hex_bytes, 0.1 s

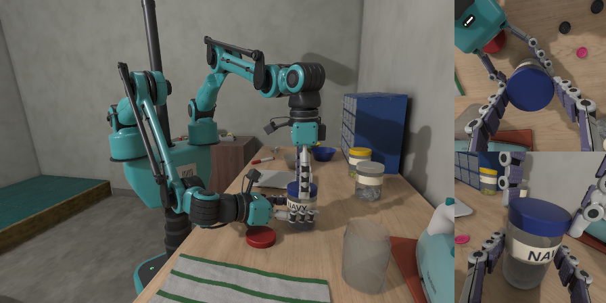R 176 299 548, 94 19 26, 27 0 -96, 68. L 172 237 547, 0 100 0, 19 0 98, 73. Camera 349, -1 25 97, 100 6 0

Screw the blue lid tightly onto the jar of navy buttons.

8008008008008008007EB80380080D800801954748
